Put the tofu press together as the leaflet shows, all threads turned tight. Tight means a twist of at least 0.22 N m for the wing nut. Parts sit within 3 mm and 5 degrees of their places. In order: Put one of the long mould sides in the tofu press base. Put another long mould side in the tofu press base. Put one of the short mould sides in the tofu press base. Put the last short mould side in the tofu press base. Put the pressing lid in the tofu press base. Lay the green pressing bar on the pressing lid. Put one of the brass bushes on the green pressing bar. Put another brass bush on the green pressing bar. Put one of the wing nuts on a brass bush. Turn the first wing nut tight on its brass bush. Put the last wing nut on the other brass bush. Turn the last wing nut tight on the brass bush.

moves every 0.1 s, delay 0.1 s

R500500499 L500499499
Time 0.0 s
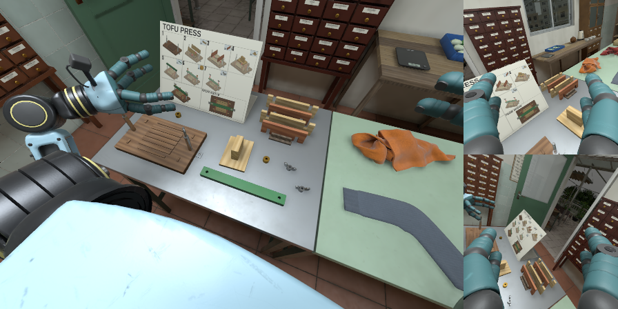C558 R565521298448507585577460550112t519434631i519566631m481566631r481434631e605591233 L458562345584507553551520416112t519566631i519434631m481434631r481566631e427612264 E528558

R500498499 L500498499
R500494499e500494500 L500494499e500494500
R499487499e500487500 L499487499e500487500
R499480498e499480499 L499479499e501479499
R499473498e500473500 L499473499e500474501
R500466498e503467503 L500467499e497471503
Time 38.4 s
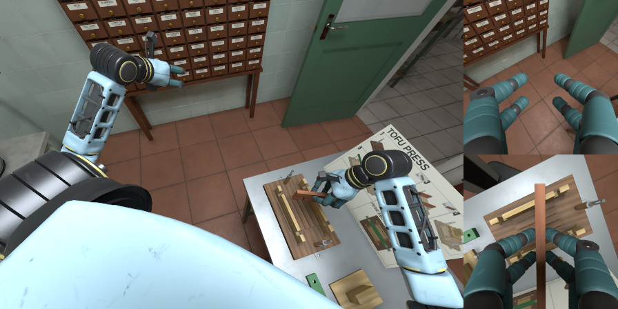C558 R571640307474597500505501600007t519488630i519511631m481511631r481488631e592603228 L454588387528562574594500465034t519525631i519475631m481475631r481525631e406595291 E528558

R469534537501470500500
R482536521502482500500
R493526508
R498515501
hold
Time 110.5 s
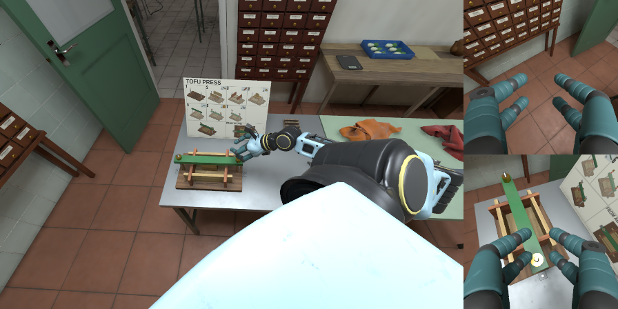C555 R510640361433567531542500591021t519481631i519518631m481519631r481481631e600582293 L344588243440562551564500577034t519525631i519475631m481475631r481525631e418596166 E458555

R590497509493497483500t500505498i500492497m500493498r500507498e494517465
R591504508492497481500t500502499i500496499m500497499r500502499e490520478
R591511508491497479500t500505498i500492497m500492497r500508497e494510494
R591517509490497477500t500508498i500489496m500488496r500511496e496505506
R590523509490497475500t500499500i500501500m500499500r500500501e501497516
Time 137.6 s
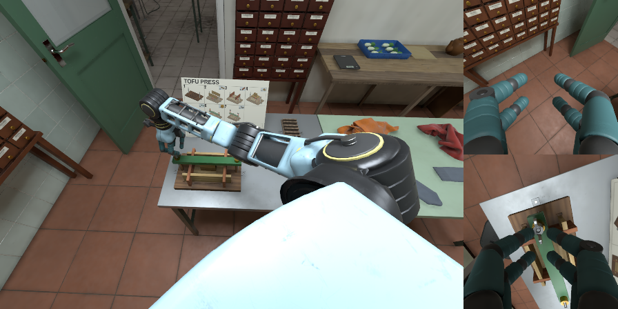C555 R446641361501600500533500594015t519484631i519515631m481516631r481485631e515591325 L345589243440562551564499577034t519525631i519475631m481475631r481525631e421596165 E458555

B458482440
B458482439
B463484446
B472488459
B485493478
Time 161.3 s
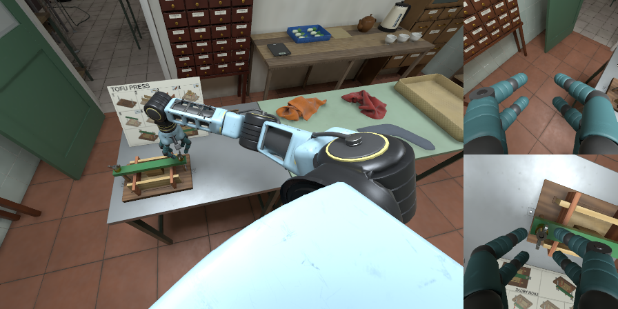C555 R447643360500600500414500449033t519475631i519525631m481525631r481475631e519586333 L344588243440562551564500577034t519525631i519475631m481475631r481525631e419596165 E458555

hold
hold
R502499500
R503499500
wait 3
R502500500500521500500t500502500i500497500m500497500r500502500
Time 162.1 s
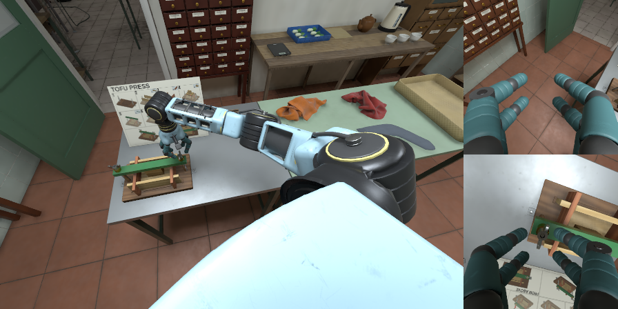C555 R448643360500600500414500449033t519475631i519525631m481525631r481475631e520586333 L344588243440562551564500577034t519525631i519475631m481475631r481525631e419596165 E458555

R501501500500538500500t500505500i500495500m500495500r500505500
R501507499500537500500i500495500m500495500
R500514499500523500500t500505500i500495500m500495500r500505500
R500517498500510500500t500505500i500495500m500495500r500504500
R500516499t500505500i500495500m500495500r500504500
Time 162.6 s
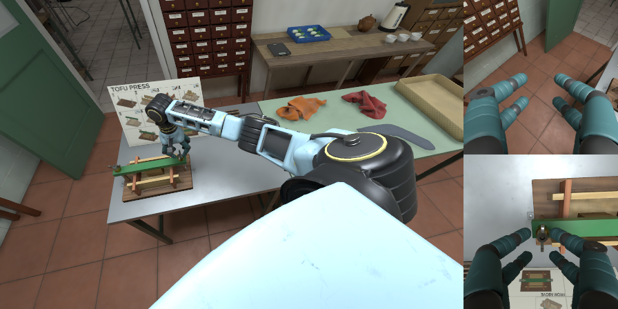C555 R447645360500600500401500483022t519481631i519519631m481519631r481481631e519588331 L344588243440562551564500577034t519525631i519475631m481475631r481525631e419596166 E458555

R501511499t500505500i500495500m500495500r500504500
R501506500500504500500t500505500i500495500m500495500r500504500
R502502500500522500500t500505500i500495500m500495500r500504500
R501500500500544500500t500505500i500495500m500495500r500504500e498502497
R501500499500562500500t500505500i500495500m500495500r500504500
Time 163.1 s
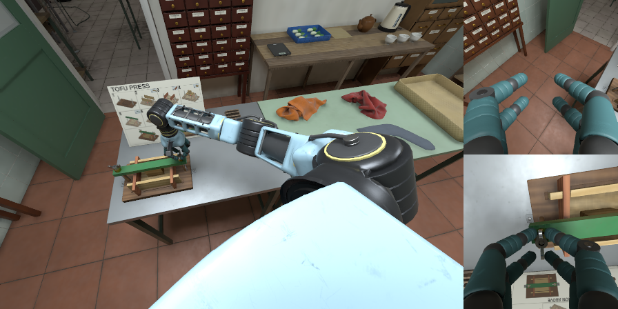C555 R447649360500600500400500496007t519489631i519512631m481513631r481486631e518589330 L344588243440562551564500577034t519525631i519475631m481475631r481525631e419596165 E458555

R502500499500570500500t499500500i500495500m500499499r500502500
R502500500501573500500t500499500i500495500r500499500
R502500500501572500500t500503499i500497499m500495498r500502499
R502500500501562500500t500509497i500494497m500487496r500509497
R502500500500551500500t500514494i500489494m500481492r500515494
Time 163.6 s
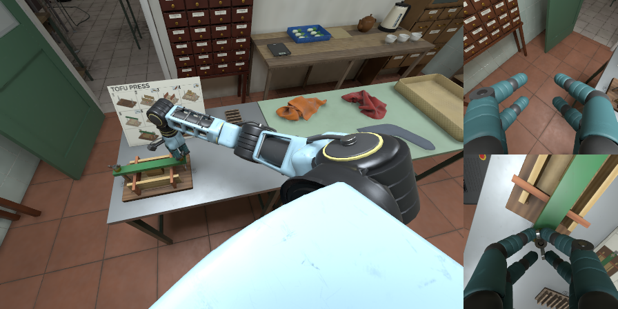C555 R447649360500600500439500579002t518489632i519507631m481512631r481489630e517591327 L344588243440562551564500577034t519525631i519475631m481475631r481525631e419596166 E458555

R502500500500542500500t500513494i500487493m500481492r500514494
R502499500500538500500i500487493r500510495
R502499500501537500500
R502499500501537500500
R502499500501537500500
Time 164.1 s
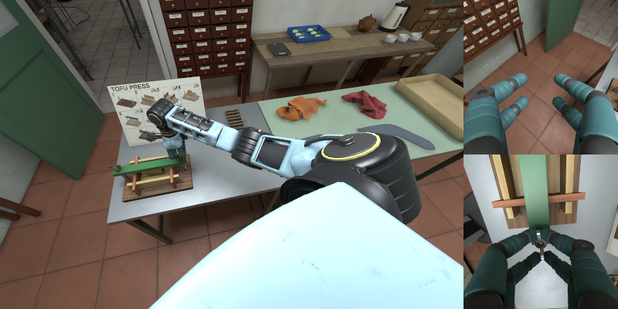C555 R447649360501600500492500600000t518490631i519506630m481510631r481494629e515593325 L344588243440562551564500577034t519525631i519475631m481475631r481525631e419596166 E458555

R502499500500537501500
R502499500500537501500
R502499500500536501500i500490495r500508496
R502499500500529500500e497499498
R502500500500522500500i500492496r500506497
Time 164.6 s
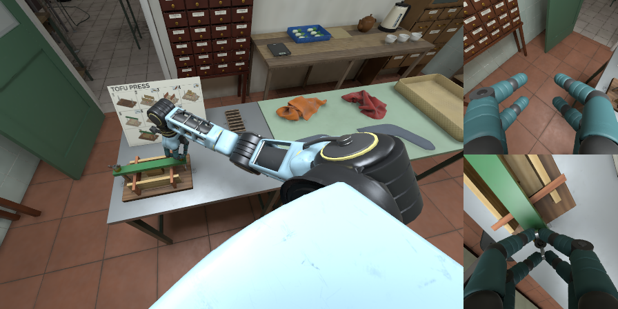C555 R447649360500600500540500592000t518488632i519504630m481512632r481495629e514595322 L344588243440562551564500577034t519525631i519475631m481475631r481525631e419596166 E458555

R502500500500493500500
R502500500
hold
Rt501514494m500481491
hold
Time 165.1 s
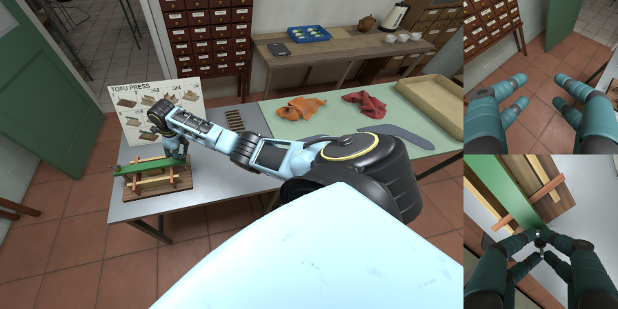C555 R447649360500600500538500592000t518489631i519505630m481510632r481494629e515595323 L344588243440562551564500577034t519525631i519475631m481475631r481525631e419596166 E458555

R502499500t500508497i500495498m500490496r500505498
Rt500501500i500499500m500499500r500501500
R502498500t500498500i500502500m500502500r500498500
Rt500496500i500504500m500504500r500496500
R501493500t500491499i500512500m500510499r500490500
R501484499t500479499i500524501m500521499r500476501
R503471498501502504500t500479499i500525500m500521499r500476501
